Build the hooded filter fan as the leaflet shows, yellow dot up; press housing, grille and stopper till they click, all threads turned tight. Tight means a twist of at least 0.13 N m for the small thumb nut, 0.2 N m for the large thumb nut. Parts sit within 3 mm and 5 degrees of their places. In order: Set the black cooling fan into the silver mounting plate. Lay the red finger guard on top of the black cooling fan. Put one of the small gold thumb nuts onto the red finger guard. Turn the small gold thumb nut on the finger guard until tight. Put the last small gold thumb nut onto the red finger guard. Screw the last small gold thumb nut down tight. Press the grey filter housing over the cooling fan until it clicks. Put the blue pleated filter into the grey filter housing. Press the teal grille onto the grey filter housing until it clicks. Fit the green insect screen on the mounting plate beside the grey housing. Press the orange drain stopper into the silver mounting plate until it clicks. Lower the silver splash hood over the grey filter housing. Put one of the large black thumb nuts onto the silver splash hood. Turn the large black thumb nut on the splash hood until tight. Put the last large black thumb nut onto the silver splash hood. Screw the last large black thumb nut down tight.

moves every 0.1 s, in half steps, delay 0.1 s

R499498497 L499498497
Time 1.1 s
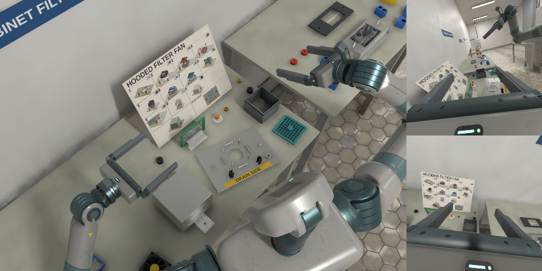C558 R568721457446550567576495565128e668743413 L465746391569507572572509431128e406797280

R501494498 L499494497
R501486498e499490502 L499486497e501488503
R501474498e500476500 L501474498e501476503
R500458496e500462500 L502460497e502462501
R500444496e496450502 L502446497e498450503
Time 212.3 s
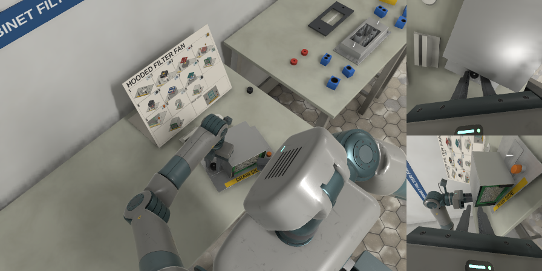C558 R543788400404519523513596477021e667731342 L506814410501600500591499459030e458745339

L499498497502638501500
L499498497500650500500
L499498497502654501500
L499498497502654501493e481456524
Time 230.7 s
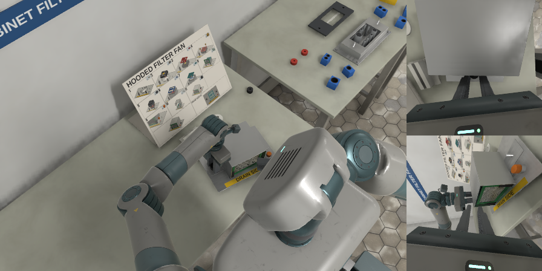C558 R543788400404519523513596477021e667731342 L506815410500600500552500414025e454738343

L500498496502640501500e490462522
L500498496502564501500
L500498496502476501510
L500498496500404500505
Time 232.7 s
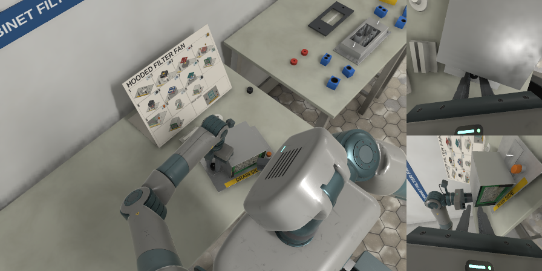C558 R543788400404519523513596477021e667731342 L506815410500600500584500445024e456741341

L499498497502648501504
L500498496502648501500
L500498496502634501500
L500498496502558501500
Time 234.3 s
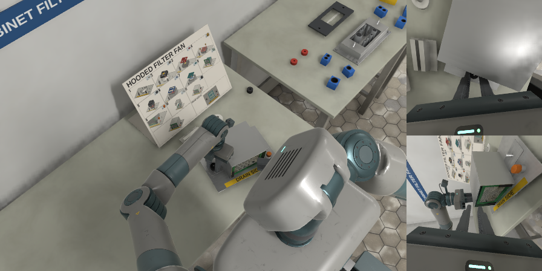C558 R543788400404519523513596477021e667731342 L506815410500600500581500441024e456741341

L499498497500654500494
L500498496500654500500e487460522
L500498496502640501500
L500498496500562500500
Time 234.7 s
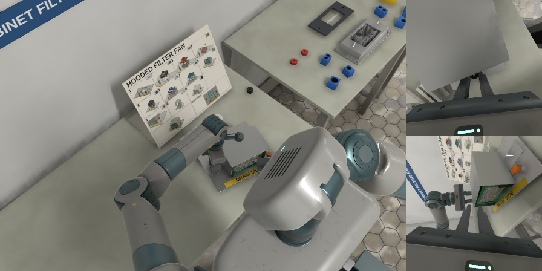C558 R543788400404519523513596477021e667731342 L506815410500600500513500401024e453734345

L500498496500472500510
L500498496500398500506
L500498496500362500500
L499498497500350500500e524546479
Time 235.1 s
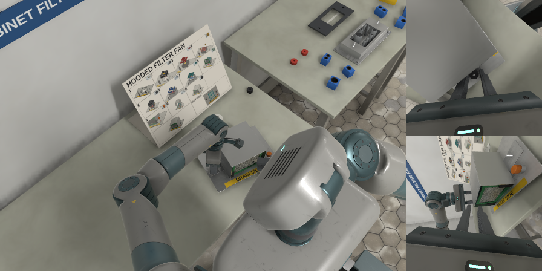C558 R543788400404519523513596477021e667731342 L506815410500600500502500400030e452733345

L499500497500346500500
L499500497500344500500
L499498497500360500500
L499498497502438501500
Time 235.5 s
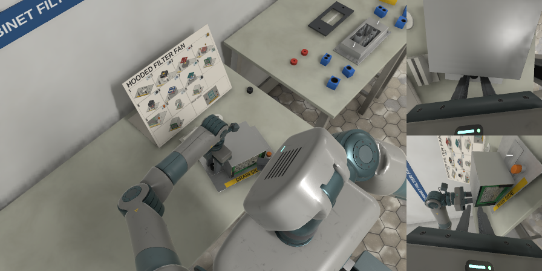C558 R543788400404519523513596477021e667731342 L506815410501600500574499433030e455740342

L499498497502528501489e500492507
L499498497501602503500
L499498497502638501500
L499498497502650501500
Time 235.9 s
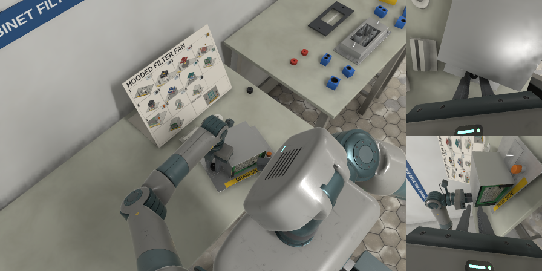C558 R543788400404519523513596477021e667731342 L506815410500600500581500441025e456741341

L501498498502654501493e486458524
L502498497502656501500
L500498496502640501500
L500498496502564501500
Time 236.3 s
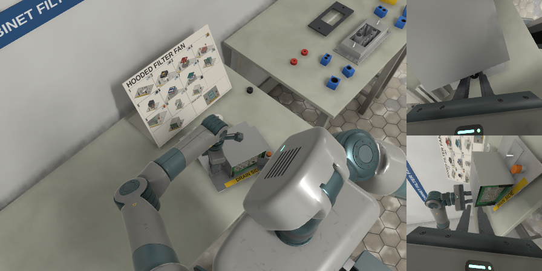C558 R543788400404519523513596477021e667731342 L506815410501600500523500403025e453734345

L500498496500476500510
L501498494500404500505
L500498496500368500500e517540482
L499498497502356501500
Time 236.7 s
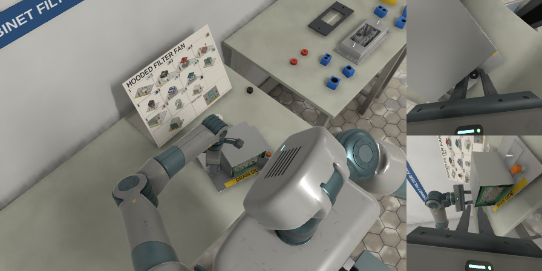C558 R543788400404519523513596477021e667731342 L506815410501600500500500400030e452733345

L501498498500352500500
L499498497500352500500
L499498497500358500500e528542479
L499498497499396502500
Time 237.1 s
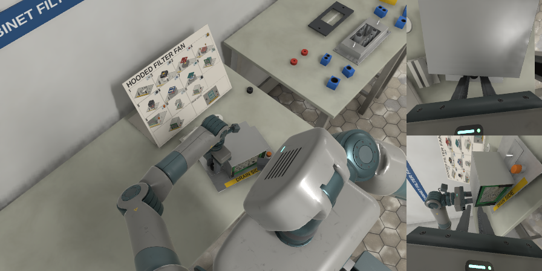C558 R543788400404519523513596477021e667731342 L506815410501600500563500423030e455739342

L499498497499438502500
L499498497
L501498498502492501500
hold
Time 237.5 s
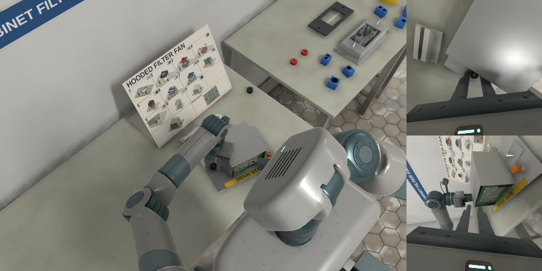C558 R543788400404519523513596477021e667731342 L506815410500600499594500467030e458743340

hold
L499498497500546500489
L499498497500590500500
L499498497500626500500
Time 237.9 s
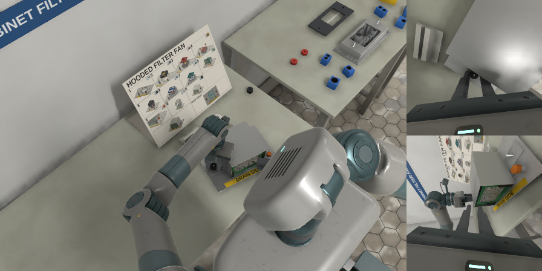C558 R543788400404519523513596477021e667731342 L506815410500600500595500468029e457743340

L499498497500642500500e481460521
L499498497500646500493
L499498497500648500504
L500498496500648500500
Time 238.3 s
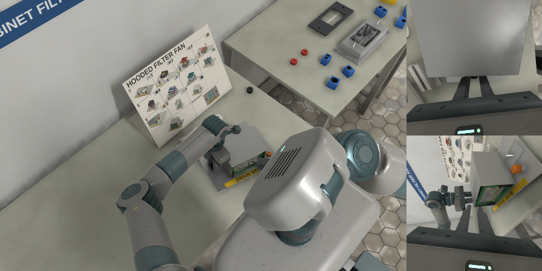C558 R543788400404519523513596477021e667731342 L506815410500600500557500418024e454737343

L500498496500634500500
L500498496500558500500
L500498496500470500510e506512494
L500498496500398500505
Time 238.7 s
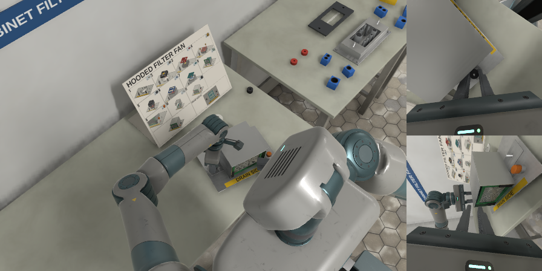C558 R543788400404519523513596477021e667731342 L506815410500600500481500402024e452731347

L499498497500362500500
L499498497500350500500
L499498497500346500500e523546476
L499498497500344500500
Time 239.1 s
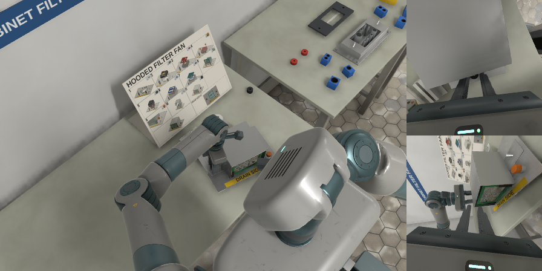C558 R543788400404519523513596477021e667731342 L506815410500600500541500409029e454736344

L499498497502360501500
L499498497502438501500
L499498497502528501489
L499498497502602501500e487470518
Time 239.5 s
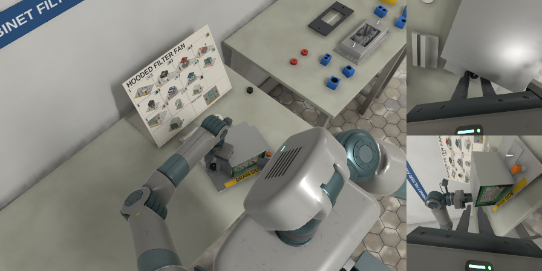C558 R543788400404519523513596477021e667731342 L506815410501600500591500459029e457742340

L499498497500638500500
L499498497502650501500
L499498497502654501495
L500498496502654501500e488458525
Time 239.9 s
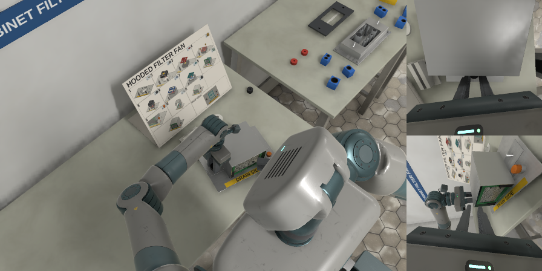C558 R543788400404519523513596477021e667731342 L506815410501600500552500414023e454737343

L500498496502640501500
L500498496502562501500
L500498496502472501510
L500498496500398500507
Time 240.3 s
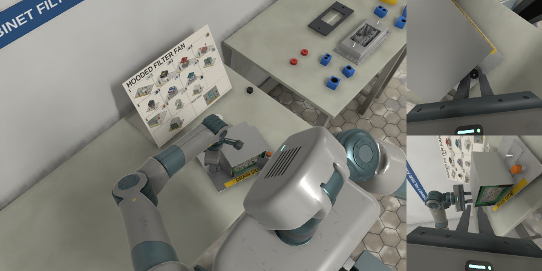C558 R543788400404519523513596477021e667731342 L506815410500600500485500401023e452731346

L500498496500362500500e518542481
L501498498500350500500
L501498498500346500500
L499498497502346501500
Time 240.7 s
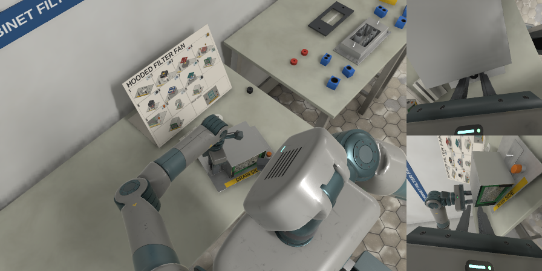C558 R543788400404519523513596477021e667731342 L506815410501600500541500409030e453736344

L499498497502360501500e527544478
L499498497502438501500
L499498497500528500488
L499498497500602500500
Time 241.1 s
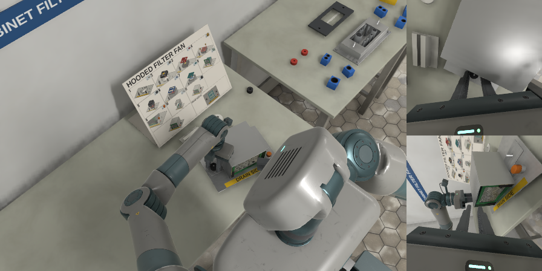C558 R543788400404519523513596477021e667731342 L506815410500600500591500459030e457742340

L499498497500638500500
L499498497500650500500e484458523
L499498497502654501493
L500498496502654501504
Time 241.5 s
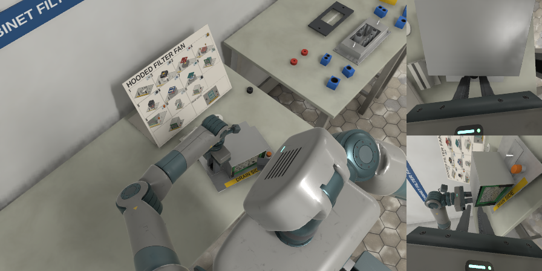C558 R543788400404519523513596477021e667731342 L506815410501600500552500414025e454737343

L500498496502640501500
L500498496502564501500
L500498496500476500510
L500498496500404500505e513530486
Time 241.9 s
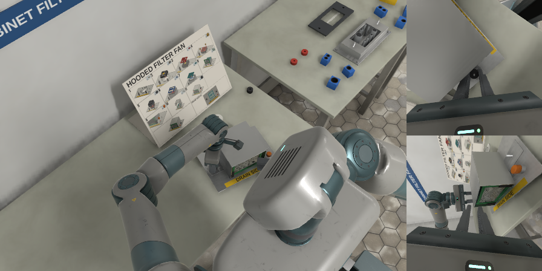C558 R543788400404519523513596477021e667731342 L506815410500600500485500401025e452731346

L499498497500368500500
L499498497500356500500
L499498497500352500500
L499498497500352500500
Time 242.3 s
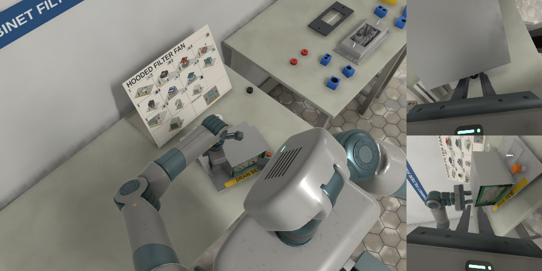C558 R543788400404519523513596477021e667731342 L506815410501600500538500408030e453736344

L499498497500360500500e528544479
L499500497500396500500
hold
L499498497501474503500
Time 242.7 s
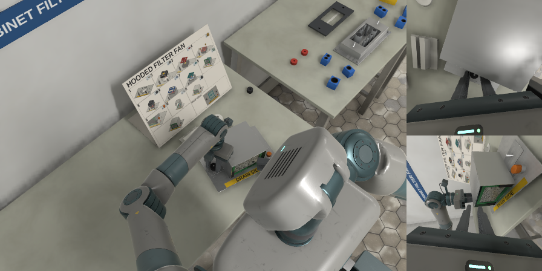C558 R543788400404519523513596477021e667731342 L506815410501600500588499452030e456742341

hold
hold
L501498498
L501498498500508500489
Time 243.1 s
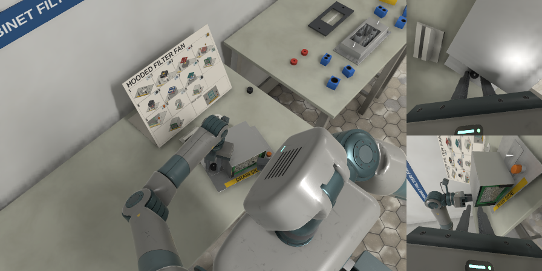C558 R543788400404519523513596477021e667731342 L506815410500600500595500469030e457743340

L501498498500546500500
L499498497500588500500
L499498497500624500500
L499498497500640500493
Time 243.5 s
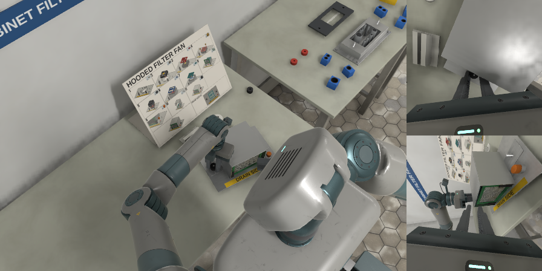C558 R543788400404519523513596477021e667731342 L506815410500600500588500452025e456741341

L501498498500646500500e483460520
L502498497500648500500
L502498497500648500500
L502498497500634500500
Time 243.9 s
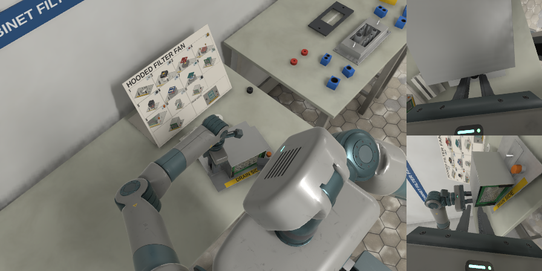C558 R543788400404519523513596477021e667731342 L506815410500600500530500405025e453735345

L500498496500558500500
L501498494500476500510
L500496496500430500505
L500496496500424500500
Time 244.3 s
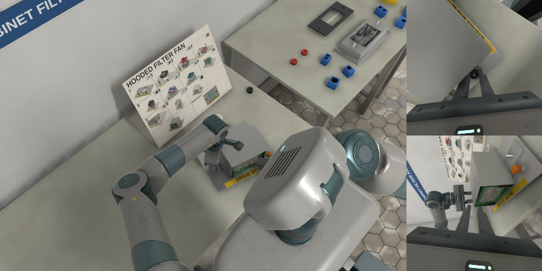C558 R543788400404519523513596477021e667731342 L506815410500600500486500401035e452731346

L498496499500436500500e511522490
L498498499500444500500
L499500497500446500500
L499498497500442500500
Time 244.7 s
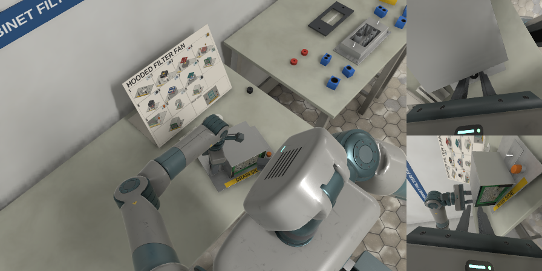C558 R543788400404519523513596477021e667731342 L506815410500600500525500403030e453734345

L499498497500418500500
L499498497500388500500
L501498498502364501500
L499498497502366501500e525542477
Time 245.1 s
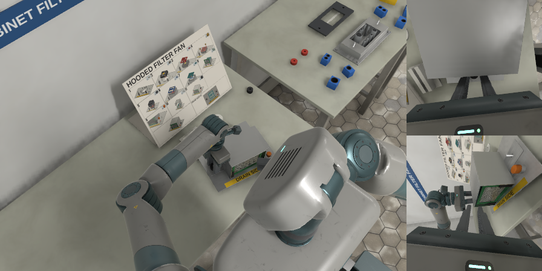C558 R543788400404519523513596477021e667731342 L506815410500600500561499421030e454737343

L500498496502440501500
L500498496500528500489
L499498497500602500500
L499498497500638500500
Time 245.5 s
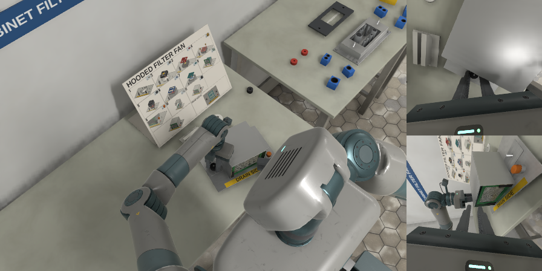C558 R543788400404519523513596477021e667731342 L506815410500600500589500454023e456741341

L499498497500488500500e504504500
hold
hold
L499498497500446500492
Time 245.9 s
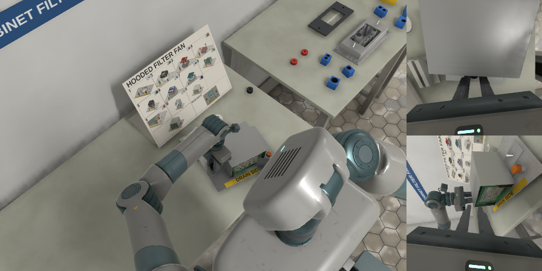C558 R543788400404519523513596477021e667731342 L506815410500600500569500428025e455738343

hold
L499498497500494500490
L499498497500506500500
L499498497500518500500
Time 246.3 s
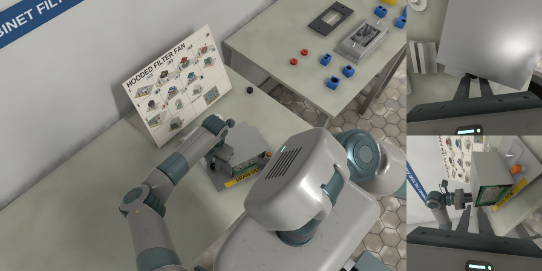C558 R543788400404519523513596477021e667731342 L506815410500600500583500445023e456740342

L499498497500530500500
L499498497500538500500
L499498497500494500500
hold
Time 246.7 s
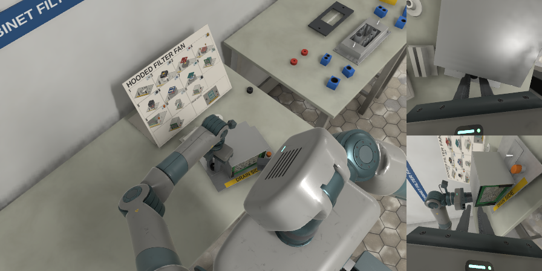C558 R543788400404519523513596477021e667731342 L506815410500600500578500437023e455739342

hold
hold
hold
R527502521507486492500 L499498497500494500510
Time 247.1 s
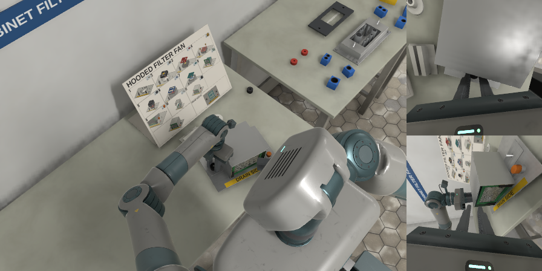C558 R543788400404519523513596477021e667731342 L506815410500600500581500441023e455740342

R559504546514472485525 L499492497500496500507
R588508575524452475500 L499462497
R601512592530440469500 L497428498501498498500
R598512602535432465500 L471398494505492496500
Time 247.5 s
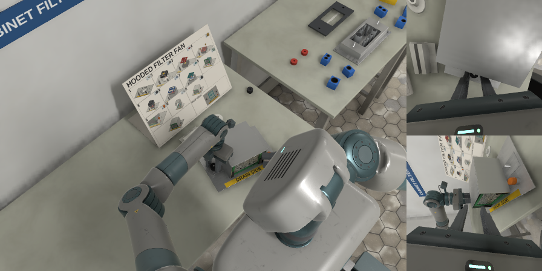C558 R548789403404522516519597482039e670724354 L506815410500600500582500442030e455739342

R589512605536430466500e484418678 L436388486510486494500e415474475
R573510608541428466500e466456649 L399392478515478490500e386484449
R564512609542428469500e453488628 L375402476521474487500e374492426
R553514612545428471500e441488632 L360412474524468486500
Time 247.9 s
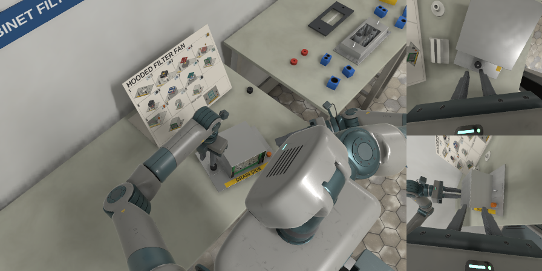C558 R564792422410541484539591514046e669710383 L499798409503600505585500447030e443735339

R544514614545430471500e430476642 L357420474529466487500
R532512607542438476500e428468634 L371430478528468488500
R523510595537446480500e432466616 L386440482525470489500
R517508582532452484500 L401446484523474493500
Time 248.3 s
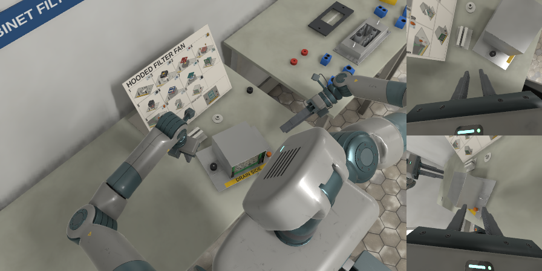C558 R571794439427559464538578550046e660708403 L477785405508598520593500463030e424735324

R512506574531458486500 L408450483522474494500
R508504570530460488500e449512556 L414452484522476494500
R504504568528460488500e450538538 L416454485521476496500
R503504567529460489500e449562528 L416454485521478496500
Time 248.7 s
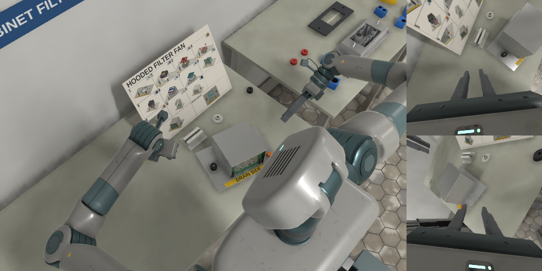C558 R573796452442570459529565571046e651705416 L462777403508594533597500476030e413735311

R496506574531458490500e438578526 L409450486523476497500
R491506583534454490500e424586530 L398446484525472496500
R481508591538450490500e411584538 L390440482527470497500
R471508601540444491500e397566549 L379436480529468498500
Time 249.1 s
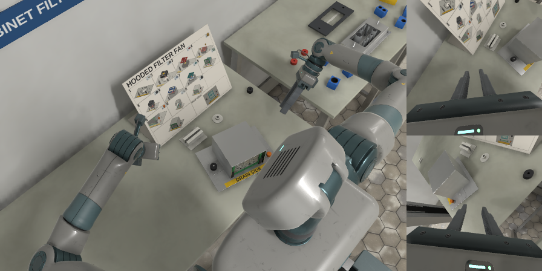C558 R573797464455579459513551585046e642715420 L448770401505589545599500489030e406734300

R460508608545440491500e390546556 L371430478531468499500
R444506615548436493500e382532563 L361426476532466500500
R426506621551432495500 L353422474533464503500
R409512623552432498500 L347418473532466505500
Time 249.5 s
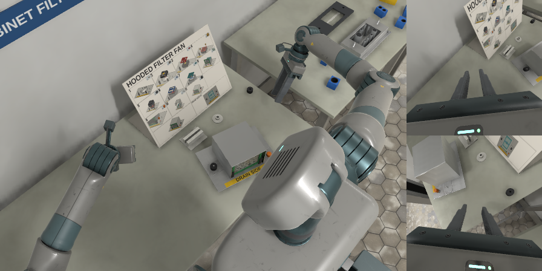C558 R568799481470589467487531594046e626724428 L429760398496581558600500507030e400733285

R399522617550434502500 L352420471529468506500
R409538593541448501500 L369428474525474505500
R429548562530462501500 L395442478518480506500
R456540532519478499500 L430462485511488504500
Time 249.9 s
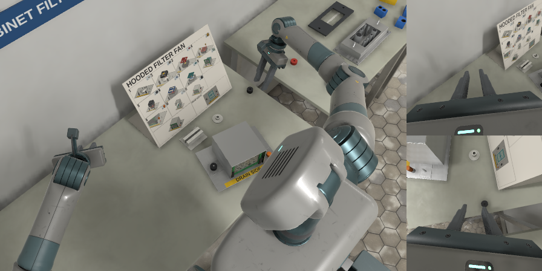C558 R553802499478596481454507589046e607727436 L406748394483571569597499524030e396730271

R479526513
hold
hold
hold
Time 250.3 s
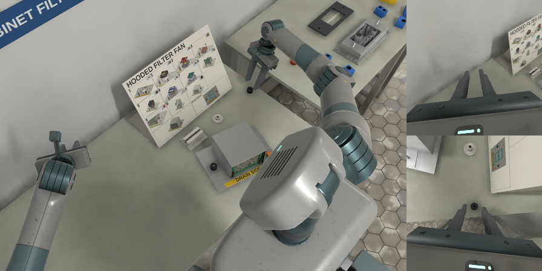C558 R548807503480597486446501584046e600729437 L397743393479567571596500529030e395729267

hold
hold
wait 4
R497514494
R493532491501500503500
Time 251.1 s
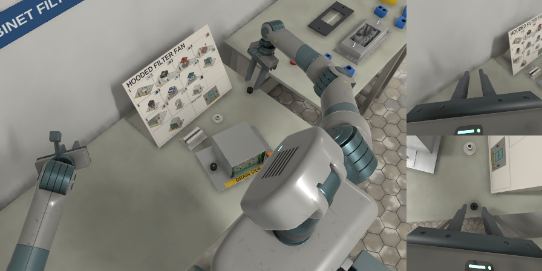C558 R548808503480597487446500584046e600729437 L397743393478567571596500529030e395729267

R493544489
R493544491
R495530493
L500498496
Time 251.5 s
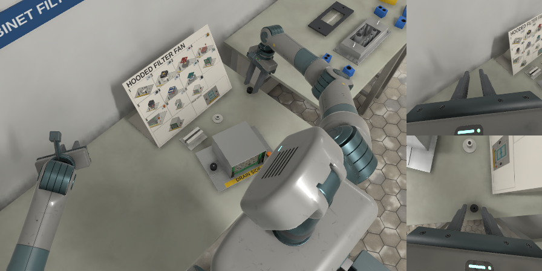C558 R547813503479597487446500584046e599731436 L397743393478567571596500529030e395729267

hold
hold
R499496497500500500469
hold
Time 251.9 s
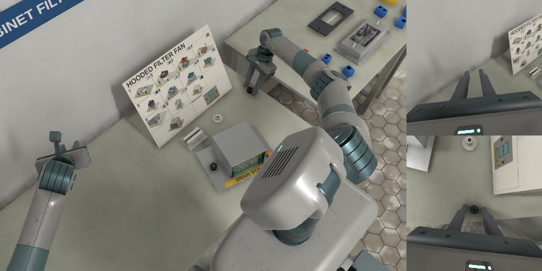C558 R547816502479597487446500584046e598732436 L397743393478567571596500529030e395729267

R499496497
hold
hold
hold
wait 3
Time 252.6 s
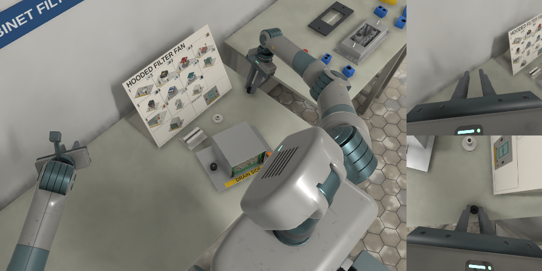C558 R547816502479597487446500584024e598732436 L397743393478567571596500529030e395729267

R500496496
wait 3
R501466482
R503440460e554492487
R505432420500502500500
R508442380500502500500
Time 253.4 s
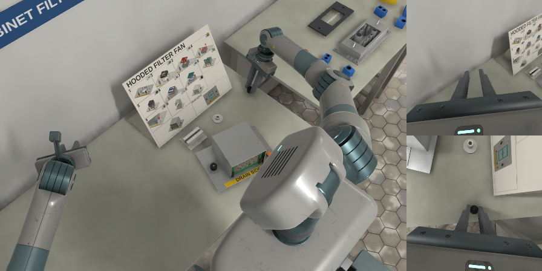C558 R547812501479597487446499584024e602731435 L397744393478567571596500529030e395729267

R509458350498504499500
R509466338497504501500
R508472333497506501500e609466453
R508474333497506501500e600458456 L499500497
